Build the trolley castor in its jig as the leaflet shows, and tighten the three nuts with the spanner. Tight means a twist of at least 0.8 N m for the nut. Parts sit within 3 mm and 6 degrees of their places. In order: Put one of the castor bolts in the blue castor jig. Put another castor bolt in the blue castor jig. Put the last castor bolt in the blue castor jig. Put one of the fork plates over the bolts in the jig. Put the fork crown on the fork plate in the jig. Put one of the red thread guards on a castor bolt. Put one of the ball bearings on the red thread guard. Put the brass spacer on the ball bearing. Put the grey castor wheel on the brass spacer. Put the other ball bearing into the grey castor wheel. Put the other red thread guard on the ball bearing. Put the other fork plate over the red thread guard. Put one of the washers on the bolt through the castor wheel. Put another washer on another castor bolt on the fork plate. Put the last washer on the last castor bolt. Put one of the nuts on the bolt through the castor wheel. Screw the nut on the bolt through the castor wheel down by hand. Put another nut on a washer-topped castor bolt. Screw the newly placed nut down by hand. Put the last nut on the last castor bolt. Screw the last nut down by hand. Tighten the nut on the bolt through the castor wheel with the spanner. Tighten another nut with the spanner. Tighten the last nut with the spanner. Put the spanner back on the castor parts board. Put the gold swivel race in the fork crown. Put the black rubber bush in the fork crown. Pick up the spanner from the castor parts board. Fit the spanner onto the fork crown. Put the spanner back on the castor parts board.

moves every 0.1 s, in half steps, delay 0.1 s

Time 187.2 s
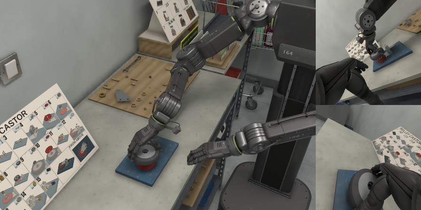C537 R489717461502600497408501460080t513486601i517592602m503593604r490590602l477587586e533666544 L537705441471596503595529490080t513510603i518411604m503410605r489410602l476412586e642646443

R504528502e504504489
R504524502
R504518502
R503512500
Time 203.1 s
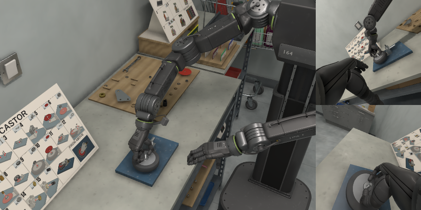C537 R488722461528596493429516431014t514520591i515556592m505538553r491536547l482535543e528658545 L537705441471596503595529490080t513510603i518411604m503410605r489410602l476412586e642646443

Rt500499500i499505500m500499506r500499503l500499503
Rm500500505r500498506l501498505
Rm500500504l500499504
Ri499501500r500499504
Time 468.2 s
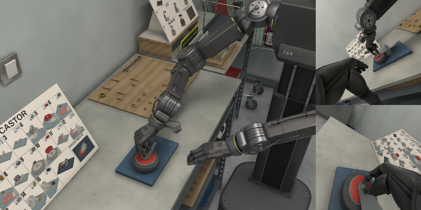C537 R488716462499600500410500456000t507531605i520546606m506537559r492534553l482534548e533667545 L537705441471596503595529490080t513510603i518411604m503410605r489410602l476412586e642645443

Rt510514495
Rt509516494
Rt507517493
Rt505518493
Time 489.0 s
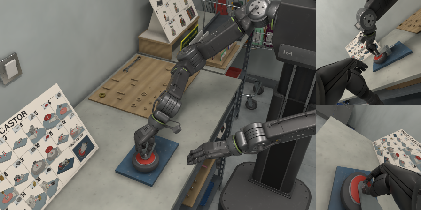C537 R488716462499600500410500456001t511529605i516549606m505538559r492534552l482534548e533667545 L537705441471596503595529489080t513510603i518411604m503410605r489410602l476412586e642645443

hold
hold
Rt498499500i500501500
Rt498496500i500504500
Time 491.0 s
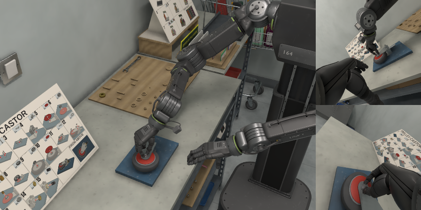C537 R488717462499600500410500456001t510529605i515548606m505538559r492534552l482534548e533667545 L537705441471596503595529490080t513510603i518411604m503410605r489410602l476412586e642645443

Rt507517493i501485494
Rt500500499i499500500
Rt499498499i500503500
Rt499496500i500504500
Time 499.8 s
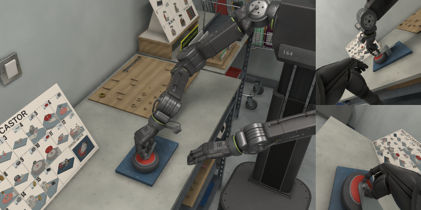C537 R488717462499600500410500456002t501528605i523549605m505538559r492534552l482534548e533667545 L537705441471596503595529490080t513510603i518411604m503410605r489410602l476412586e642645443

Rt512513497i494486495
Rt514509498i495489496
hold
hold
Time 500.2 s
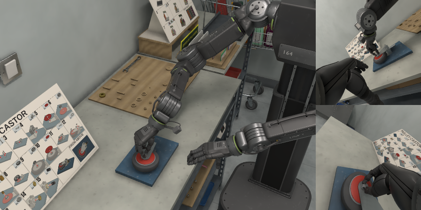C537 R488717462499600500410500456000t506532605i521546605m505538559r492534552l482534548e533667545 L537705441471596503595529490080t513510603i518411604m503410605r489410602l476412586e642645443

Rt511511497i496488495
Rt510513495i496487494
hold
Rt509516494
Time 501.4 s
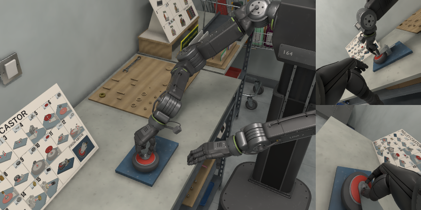C537 R488717462499600500410500456008t512524605i513553606m505538559r492534552l482534548e533667545 L537705441471596503595529490080t513510603i518411604m503410605r489410602l476412586e642645443

Rt490505500i510495500
Rt494506500i505494499
Rt502509499i499492498
Rt509513498i494487496
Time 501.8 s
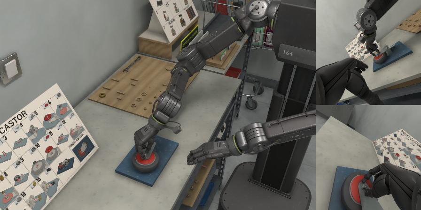C537 R488717462499600500410500456001t502529605i523547605m505538559r492534552l482534548e533667545 L537705441471596503595529490080t513510603i518411604m503410605r489410602l476412586e642645443

Rt512514497i494486495
Rt513508498i496490496
Rt513508498i496490495
Rt512510497i496489495
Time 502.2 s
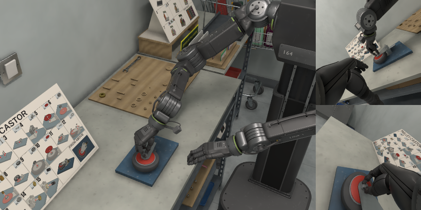C537 R488717462499600500410500456000t506532605i521545606m505538559r492534552l482534548e533667545 L537705441471596503595529490080t513510603i518411604m503410605r489410602l476412586e642645443

Rt511512496i496488494
Rt510514495
Rt509515494i497486493
hold
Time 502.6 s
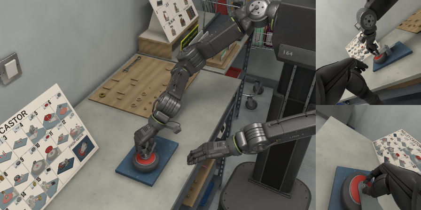C537 R488717462499600500410500456001t511529605i517548606m505538559r492534552l482534548e533667545 L537705441471596503595529490080t513510603i518411604m503410605r489410602l476412586e642645443

Rt507517493
Ri503485494
Rt498499499i500501500
Rt498495500i500504500
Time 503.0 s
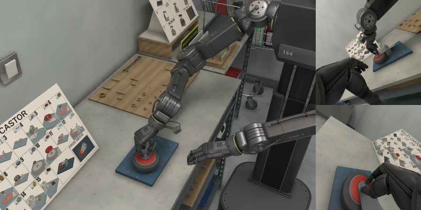C537 R488717462499600500410500456002t515529605i514549605m505538559r492534552l482534548e533667545 L537705441471596503595529490080t513510603i518411604m503410605r489410602l476412586e642645443

Rt498495500i499504500
Rt496497500i503502500
Rt491501500i507499500
Rt489504500i509496500
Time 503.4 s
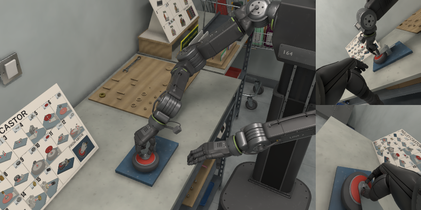C537 R488717462499600500410500456009t511524605i515553606m505538559r492534552l482534548e533667545 L537705441471596503595529490080t513510603i518411604m503410605r489410602l476412586e642645443

Rt491506500i508495500
Rt499508500i502493499
Rt507512499i496489497
Rt512514497i493485495
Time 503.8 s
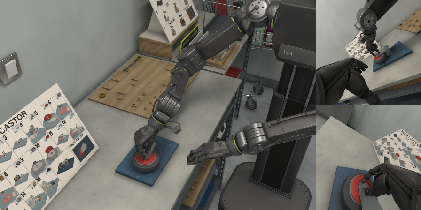C537 R488717462499600500410500456000t503531605i523546605m505538559r492534552l482534548e533667545 L537705441471596503595529490080t513510603i518411604m503410605r489410602l476412586e642645443

Rt513508498i495490496
Rt513508498
Rt513510497
Rt511512496i497489495
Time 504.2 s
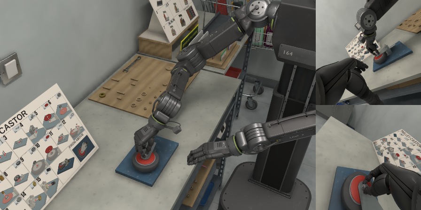C537 R488717462499600500410500456000t507530605i519546606m505538559r492534552l482534548e533667545 L537705441471596503595529490080t513510603i518411604m503410605r489410602l476412586e642645443

Rt510513495i497487494
Rt509514494
Rt508516493i499485493
hold
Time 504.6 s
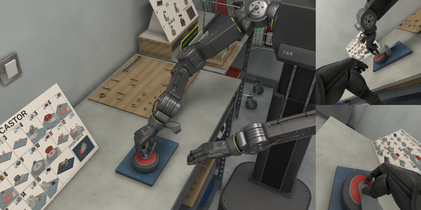C537 R488717462499600500410500456001t511529605i517548606m505538559r492534552l482534548e533667545 L537705441471596503595529490080t513510603i518411604m503410605r489410602l476412586e642645443

R504498502
Rt501500500i497501500
Rt501497500i497503500
Rt501495500i498504500
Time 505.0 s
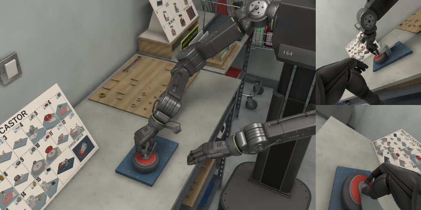C537 R488717462499600500410500456003t512528605i514550606m505538559r492534552l482534548e533667545 L537705441471596503595529490080t513510603i518411604m503410605r489410602l476412586e642645443

Rt499496499i501503499
Rt494499500i506501500
Rt490503500i509498500
Rt490506500i509495500
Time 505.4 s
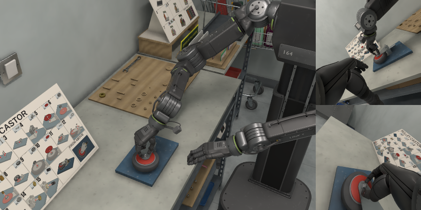C537 R488717462499600500410500456008t509524604i517553606m505538559r492534552l482534548e533667545 L537705441471596503595529490080t513510603i518411604m503410605r489410602l476412586e642645443

Rt495507500i504493499
Rt503510499i498490498
Rt510513498i494487496
Rt512513497i494486495
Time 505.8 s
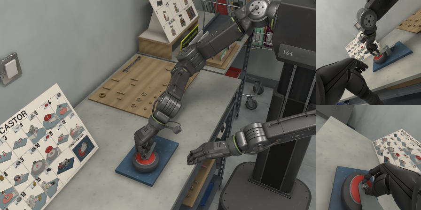C537 R488717462499600500410500456000t504533604i522545605m505538559r492534552l482534548e533667545 L537705441471596503595529490080t513510603i518411604m503410605r489410602l476412586e642645443

Rt513508498i496490496
hold
Rt512510497
Rt511512496i497488494
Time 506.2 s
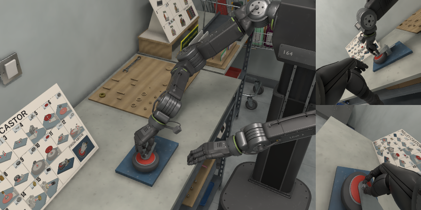C537 R488717462499600500410500456000t507531605i520547606m505538559r492534552l482534548e533667545 L537705441471596503595529490080t513510603i518411604m503410605r489410602l476412586e642645443

Rt510514495i497486493
Rt509514494i497485493
Rt509515493
Rt508516493
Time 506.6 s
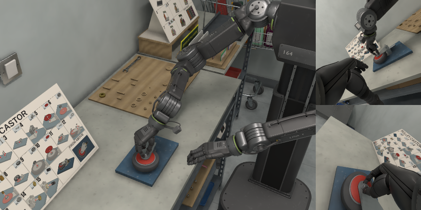C537 R488717462499600500410500456001t510529605i517548606m505538559r492534552l482534548e533667545 L537705441471596503595529490080t513510603i518411604m503410605r489410602l476412586e642645443

hold
Rt501498500i498502500
Rt501495500i498505500
Rt500496500
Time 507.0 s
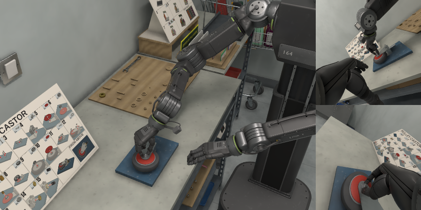C537 R488717462499600500410500456004t512527604i514550606m505538559r492534552l482534548e533667545 L537705441471596503595529490080t513510603i518411604m503410605r489410602l476412586e642645443

Rt496498500i503502500
Rt491501500i508499500
Rt489504500i509496500
Rt493506500i507494499
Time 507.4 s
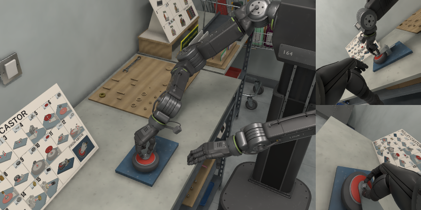C537 R488717462499600500410500456007t506525605i519552606m505538559r492534552l482534548e533667545 L537705441471596503595529490080t513510603i518411604m503410605r489410602l476412586e642645443

Rt501508499i501492498
Rt508512498i495488496
Rt512514497i494486495
Rt512508499i495490497
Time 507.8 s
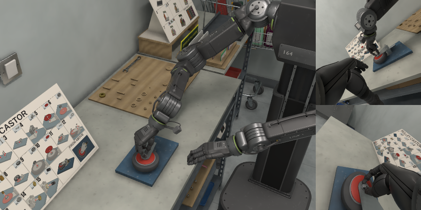C537 R488717462499600500410500456000t504533604i521545605m505538559r492534552l482534548e533667545 L537705441471596503595529490080t513510603i518411604m503410605r489410602l476412586e642645443

Rt513508498i496490496
Rt512509497
Rt511512496i497488494
Rt509514495i496487494
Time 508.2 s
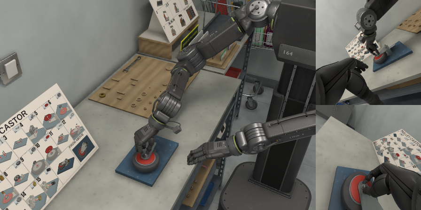C537 R488717462499600500410500456000t509530605i520547606m505538559r492534552l482534548e533667545 L537705441471596503595529490080t513510603i518411604m503410605r489410602l476412586e642645443

Rt509515494i497486493
hold
Rt506517493
hold
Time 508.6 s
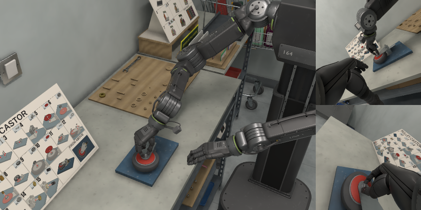C537 R488717462499600500410500456002t513529605i517549606m505538559r492534552l482534548e533667545 L537705441471596503595529490080t513510603i518411604m503410605r489410602l476412586e642645443

Rt499499500i496501500
Rt500496500i496504500
Rt500495500i497504500
Rt498497499i502502499
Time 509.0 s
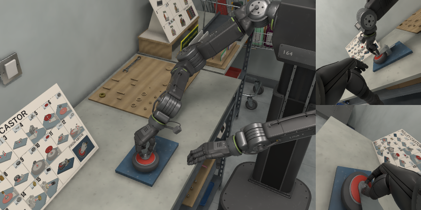C537 R488717462499600500410500456005t513526605i513552606m505538559r492534552l482534548e533667545 L537705441471596503595529490080t513510603i518411604m503410605r489410602l476412586e642645443

Rt493500500i506500500
Rt490503500i509497500
Rt490505500i508495500
Rt497507500i503493499
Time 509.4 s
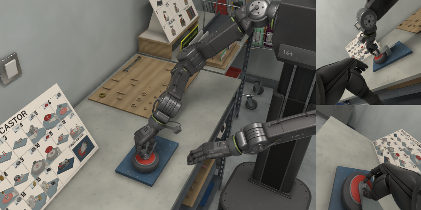C537 R488717462499600500410500456005t504526605i521551606m505538559r492534552l482534548e533667545 L537705441471596503595529490080t513510603i518411604m503410605r489410602l476412586e642645443

Rt505511499i497490497
Rt512514497i494486495
Rt514509498i495489496
hold
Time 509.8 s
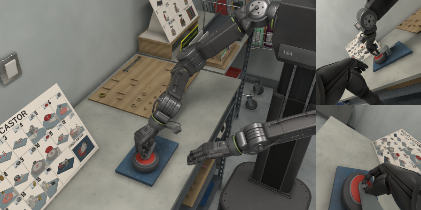C537 R488717462499600500410500456000t504533604i521545605m505538559r492534552l482534548e533667545 L537705441471596503595529490080t513510603i518411604m503410605r489410602l476412586e642645443

Ri496490496
Rt510509498
hold
hold
